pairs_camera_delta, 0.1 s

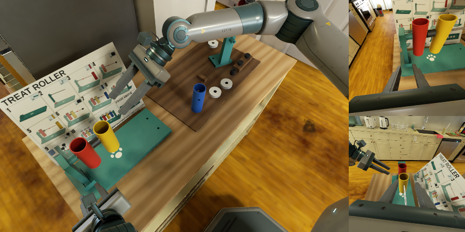R -165 -40 603, -67 70 25, -56 -69 46, 58. L -245 230 606, -54 -7 84, 69 -61 39, 40. Base. Camera 1623, 0 -54 -84

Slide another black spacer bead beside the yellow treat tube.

R: position x=+33 y=-20 z=+25 rotation rx=-0.7 ry=+7.0 rz=+9.2 | L: position x=+0 y=+0 z=+0 rotation rx=-0.1 ry=+0.0 rz=-0.1 | base forward=+0 left=+0 turn_left=+0.0
